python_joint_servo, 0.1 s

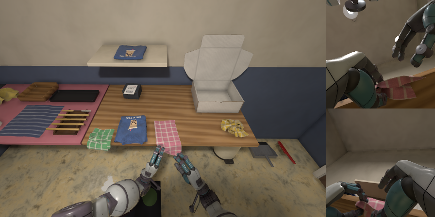R joints 9 14 -16 75 -12 65 27, 550 -78 748, 76 64 -5, 4 3 100, 60, tips 21 18 153, 30 98 154, 6 98 154. L joints 42 13 -75 39 44 102 -19, 622 12 745, 84 -42 33, 38 3 -93, 15, tips 22 -39 152, 30 -74 153, 6 -76 154. Torso joints 523. Base. Head 0 43. Camera 166 0 1503, 73 0 -68, 0 -100 0
right.servo_j([0.162, 0.244, -0.284, 1.306, -0.215, 1.134, 0.476])
right.gripper.move(0.060)
right.move_thumb(0.021, 0.018, 0.153)
right.move_index(0.030, 0.098, 0.154)
right.move_middle(0.006, 0.098, 0.154)
left.servo_j([0.735, 0.225, -1.314, 0.687, 0.765, 1.786, -0.335])
left.gripper.move(0.015)
left.move_thumb(0.022, -0.039, 0.152)
left.move_index(0.030, -0.074, 0.153)
left.move_middle(0.006, -0.076, 0.154)
torso.move(0.523)
base.move(0.000, 0.000, 0.000)
head.move(-0.001, 0.752)

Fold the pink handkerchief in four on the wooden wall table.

right.move_thumb(0.021, 0.017, 0.153)
left.servo_j([0.732, 0.221, -1.314, 0.680, 0.764, 1.791, -0.333])
left.gripper.move(0.010)
left.move_thumb(0.022, -0.042, 0.151)
left.move_index(0.030, -0.071, 0.153)
left.move_middle(0.006, -0.073, 0.153)
head.move(-0.003, 0.752)
